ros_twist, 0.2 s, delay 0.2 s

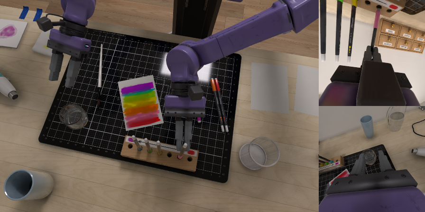R 579 -291 933, 84 -12 -53, -14 -99 0, 39. L 677 66 925, 89 18 -42, -20 98 0, 8. Base. Camera 791 46 1499, -33 -10 -94, -24 97 -2

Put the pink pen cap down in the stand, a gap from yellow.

right_twist: {linear: {x: 0.000, y: 0.000, z: 0.000}, angular: {x: 0.00, y: 0.00, z: 0.00}}
right_gripper: {position: 0.039}
left_twist: {linear: {x: 0.001, y: 0.000, z: -0.024}, angular: {x: 0.00, y: 0.00, z: 0.00}}
left_gripper: {position: 0.000}
cmd_vel: {linear: {x: 0.000, y: 0.000}, angular: {z: 0.00}}
